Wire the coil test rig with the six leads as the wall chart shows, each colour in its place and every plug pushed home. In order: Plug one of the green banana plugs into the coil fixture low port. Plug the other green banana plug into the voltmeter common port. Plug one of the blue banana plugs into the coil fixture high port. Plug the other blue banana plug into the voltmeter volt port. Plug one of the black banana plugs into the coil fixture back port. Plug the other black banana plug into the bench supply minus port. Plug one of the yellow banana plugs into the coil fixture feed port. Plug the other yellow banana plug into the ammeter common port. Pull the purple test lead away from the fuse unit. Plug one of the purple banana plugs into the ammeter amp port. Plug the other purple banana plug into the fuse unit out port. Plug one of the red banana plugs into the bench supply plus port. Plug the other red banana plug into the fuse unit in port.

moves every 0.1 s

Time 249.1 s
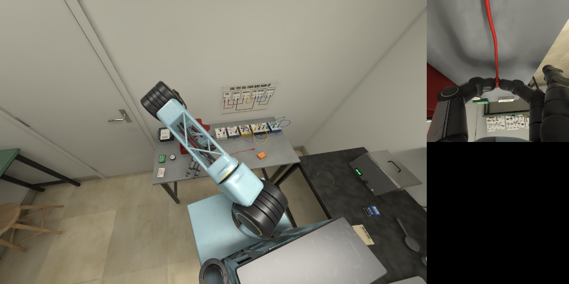C553 R458742383449585490504491401004t500484658i530600674m500511661r470596676e452579361

R493457491502496498500
R490452487503494497500t500510494i500497501m500483490
R487448482504492496500t500512493i500497501m500481488r500501500e500444455
R485447479504491495500t500514491m500478485e502444448
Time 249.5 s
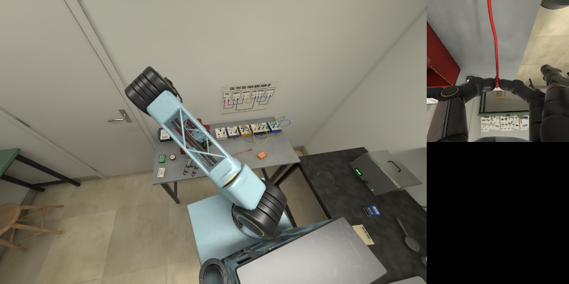C553 R454723378453588490512495401004t500484658i530596676m500511661r470594676e452559347

R484447479505491495500t500515490m500476483e507444445
R485446480505491495500t500517489m500474481e514445445
R485446479504490495500m500473481e519446445
R485446479504490495500e524449445
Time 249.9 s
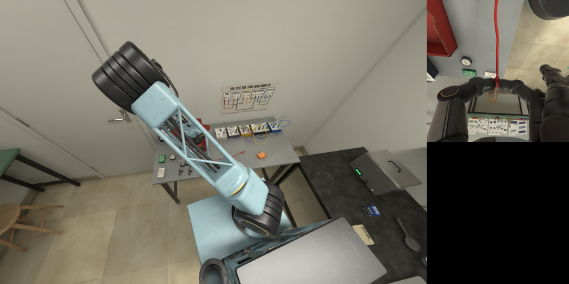C553 R449702369460591490524500403004t500484659i530594676m500511661r470595676e457536325

R485446480505491495500e529452446
R488445483505490496500e534455449
R492444489505488496500e538460455
R498443495504487497500e542465462
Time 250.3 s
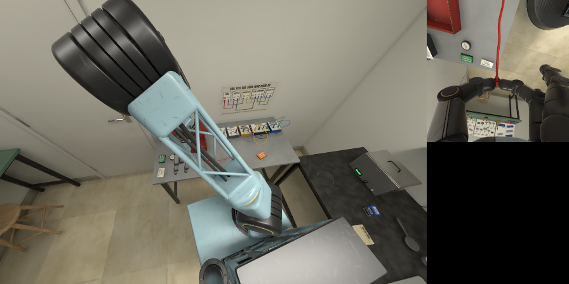C553 R445680362466594492538505408004t500484659i530594676m500511661r470595676e471518305

R502442500504486498500e544468468
R505441502504485498500
R506441504504484498500
R508443505504484499500
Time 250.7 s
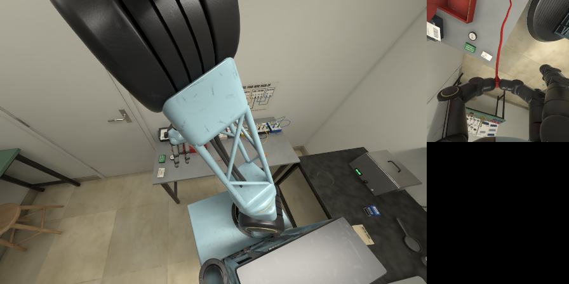C553 R446659362470595491554509416004t500484659i530594676m500511661r470595676e491506294

R511447508504486499500
R517455512503488499500
R526470521503493499500
R535484529503497499500
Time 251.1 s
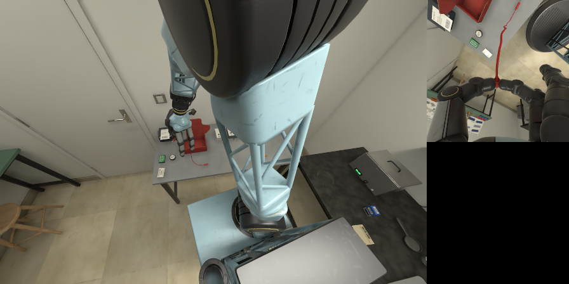C553 R453639367472596491569514429004t500484659i530594676m500511661r470595676e509500291

R543494534
R546498536502501500500
R547500537503501500500e495503513
R547500536503501500500e493504514
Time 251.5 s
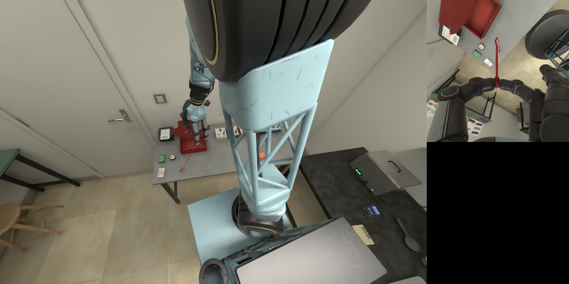C553 R471637381471596495569517429003t500484659i530594676m500511661r470595676e510500295

R547499536503502500500e491505517
R547499537503502500500m500474481
R547500537503502500500t500514491i500498501m500479485r500498501
R546501535504502499500t500510493i500495502m500484489r500495502
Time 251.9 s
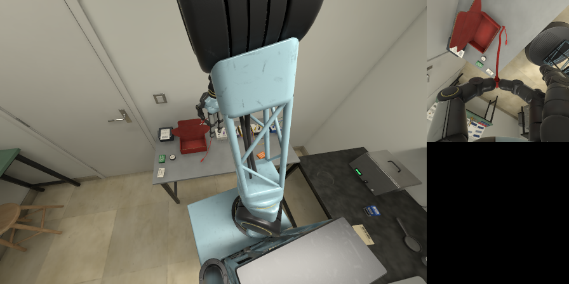C553 R489637396470596499567520429004t500484659i530594676m500511661r470594677e506502304

R543503534504502498500i500497501m500483489r500497501
R539508531505502497500t500512492i500501500m500481487r500500499
R530519528508503493500t500514491m500478485r500502499e483510518
R521529523511505489500t500515490m500476483r500503499e477511512
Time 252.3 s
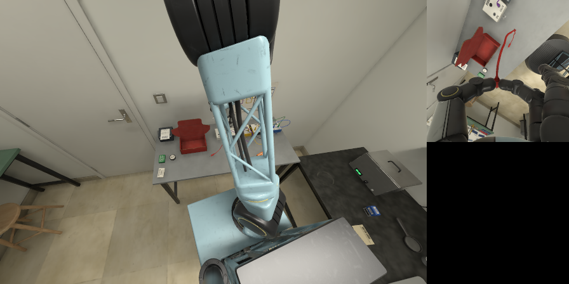C553 R505641409474596506566522428004t500484659i530593677m500511661r470592677e502506313

R513535519513506486500t500517489m500474481e471513508
R510539518514507485500
R510541518514507485500i500500499
R511541518514507485500t500517488
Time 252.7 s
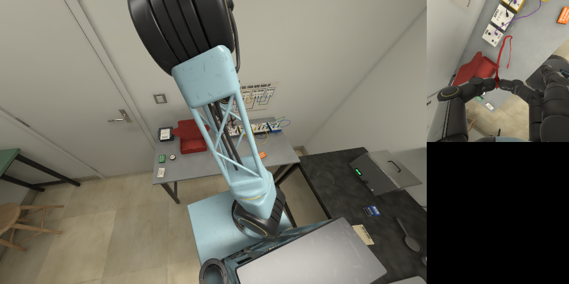C553 R511656418494597524564523426003t500484659i530594677m500511661r470594676e490512319

R510541517514507485500
R510541518514507484500
R510541517514507484500
R510542518514506485500
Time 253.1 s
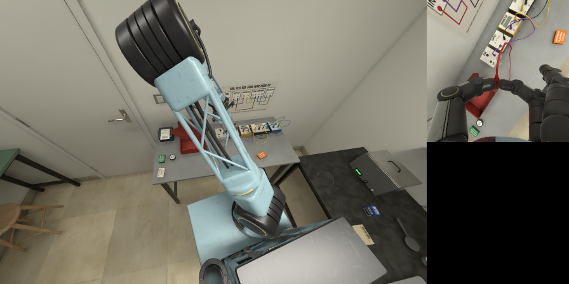C553 R516673426516590541562523425003t500484659i530594676m500511661r470594677e477522328

R510542518514506485500
R511542518514506485500
R508542518514506485500e489541546
R507542518514506485500e492546550
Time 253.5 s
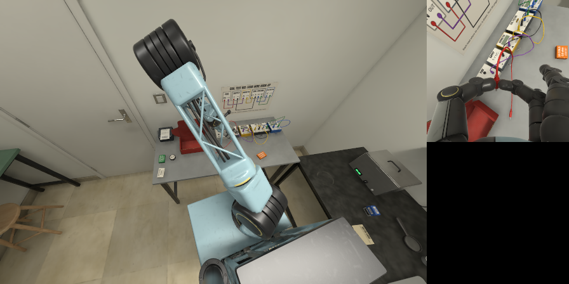C553 R521689434537576554560524424003t500484659i530594676m500510661r470594677e474536346

R510543518514506486500e495552552
R510543519514506486500e499557553
R509543518514506486500e503562552
R509540518512506486500e505563548
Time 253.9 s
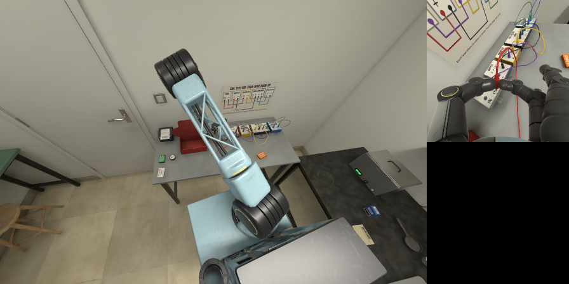C553 R526706442556556561558526423003t500484659i530594676m500510660r470594677e473558367

R511536519508504488500e501557536
R513530522502503490500t500516489i500500501m500477483
R514522524495501493500m500475482
R516515526489500496500t500517488m500474481
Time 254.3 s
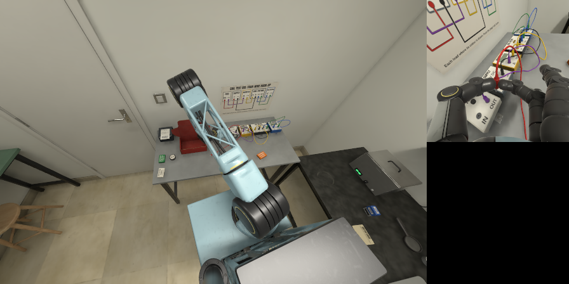C553 R531718450567545560558520421003t500484659i530594676m500510660r470594677e474577378

R517512527486500498500
R516511525486500498500
R511509520488500499500
R508506514492499499500
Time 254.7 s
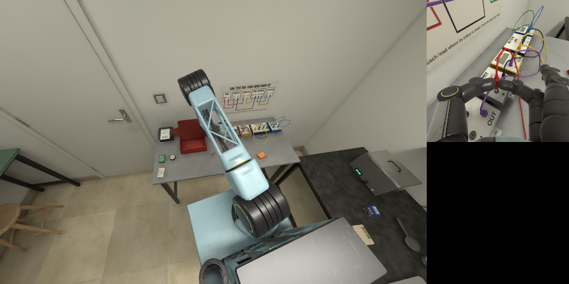C553 R537723460568553551558503418003t500484659i530594677m500510660r470594677e482579384

R505502507496499500500
Rt500514490i500499500m500479485r500499500
Rt500511493i500496501m500484490r500495502
Rt500509494i500497501m500487492r500497501
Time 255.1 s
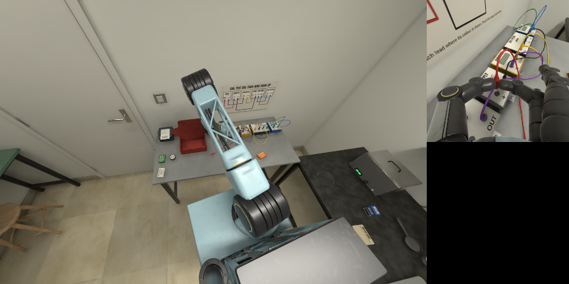C553 R538724462568554549558500419003t500484659i530592677m500510661r470593677e484579386

R500500500i500500499r500499500
Ri500502499r500502499
R500502500
R501505500500501501500
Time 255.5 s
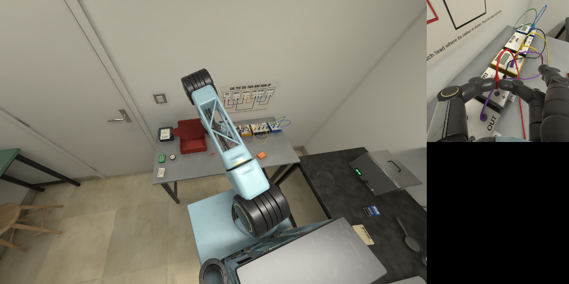C553 R538724462568554549559500419003t500484659i530593677m500510661r470592677e484580386

R502511500
R504515500500501502500i500501500r500502500
R504517499
R504515500
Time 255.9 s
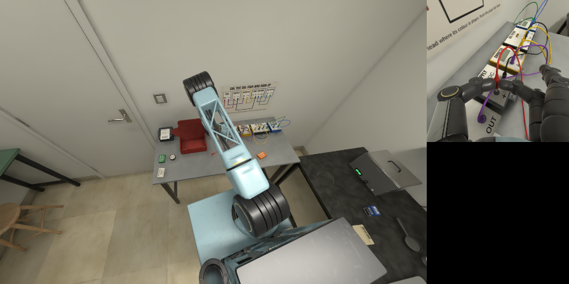C553 R540729462568556548557501418003t500484659i530594677m500511661r470595677e485583388

R502513500501500501500
R501509501
R501506500
R500505500
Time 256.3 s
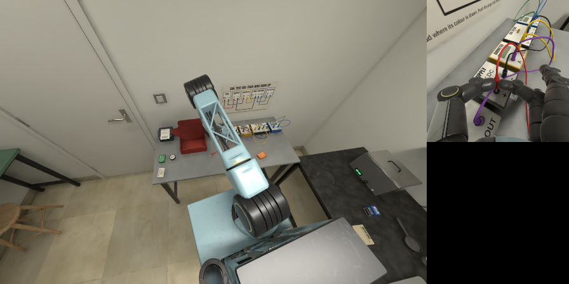C553 R540733462567556549557503418003t500484659i530594677m500511661r470595677e485587389

R498503499
R496501498
R496499496t500507496m500490495r500500499
R496500496499500501500t500509495i500501500m500488493
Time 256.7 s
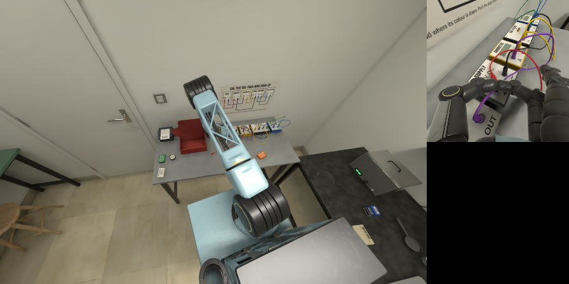C553 R539734462567556549557503418000t500487656i530594677m500505657r470594677e484588389

R497500498t500511494m500484491
R498500499t500513493m500482489
Rt500514491m500479486
R500500500t500515491m500478485
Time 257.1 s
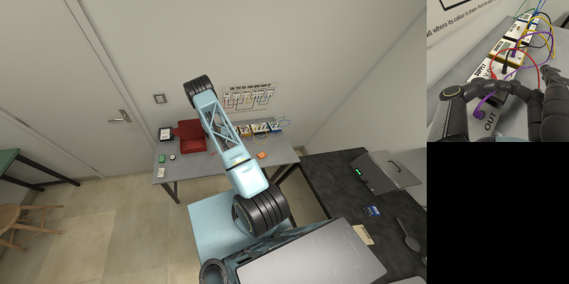C553 R538734461567557548557502418000t500488656i530595676m500505658r470595676e485587389

Ri500499500
hold
hold
Rt500515491
